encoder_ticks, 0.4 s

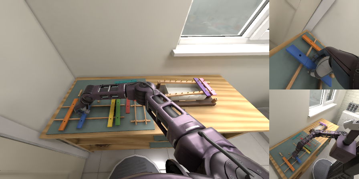R joints 74 -2 -92 73 74 -47 1, 463 223 41, 0 0 -100, 23 97 0, 22, tips 13 23 104, 20 58 105, 5 58 105, -8 34 54, -18 33 49. Torso joints 608. Base. Head -13 47. Camera 129 -18 549, 66 -15 -73, -22 -97 0
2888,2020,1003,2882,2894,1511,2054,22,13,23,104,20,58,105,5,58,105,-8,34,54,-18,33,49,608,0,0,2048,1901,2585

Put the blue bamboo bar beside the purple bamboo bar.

2935,2126,1039,3011,2924,1461,2068,7,13,36,101,19,51,103,5,51,103,-8,34,51,-17,33,47,608,0,0,2048,1902,2585
